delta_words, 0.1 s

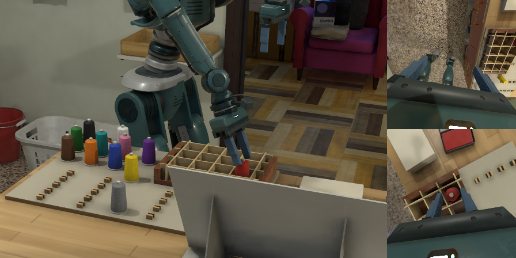R 146 662 1522, 36 90 -24, -55 0 -84, 43. L 250 448 1879, 0 100 0, -51 0 -86, 110. Base. Camera 772, 1 36 93, 100 -3 0

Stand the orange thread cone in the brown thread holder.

R left 32 up 28 away 11 ccw 3 tipleft 2 L right 0
